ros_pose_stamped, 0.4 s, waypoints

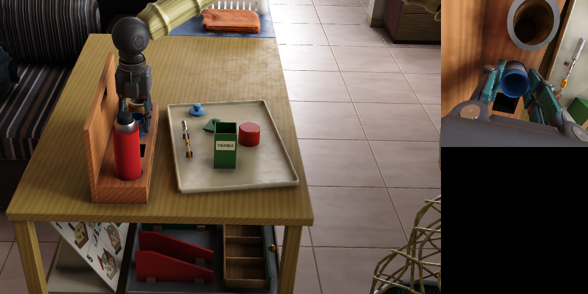R 923 15 83, 1 -1 -100, -98 -18 0, 42. Camera 502 1185 838, 14 -82 -56, -98 -19 3
pose: {position: {x: 0.9230, y: 0.0148, z: 0.0834}, orientation: {x: 0.768, y: -0.641, z: 0.006, w: 0.003}}
gripper: {position: 0.0417}

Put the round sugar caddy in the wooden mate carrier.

pose: {position: {x: 0.9228, y: 0.0151, z: 0.0826}, orientation: {x: 0.768, y: -0.641, z: 0.005, w: 0.003}}
gripper: {position: 0.0588}
